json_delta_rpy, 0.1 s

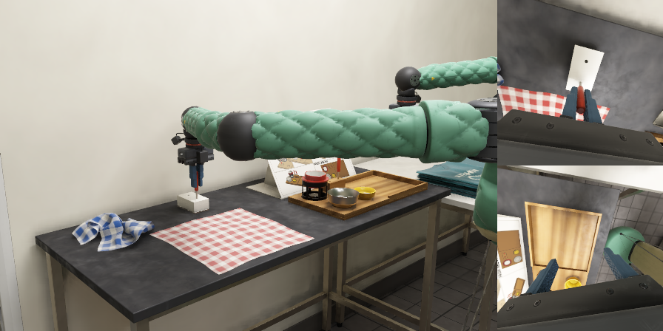R 616 -258 198, 0 0 -100, -93 -36 0, 86. L 944 414 95, 0 0 -100, 0 -100 0, 12. Base. Camera -408 1362 583, 73 -63 -25, -66 -75 -1

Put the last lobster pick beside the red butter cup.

{"left": {"position": {"x": 0.5, "y": -0.2, "z": 8.8}, "grip": 0.00}}
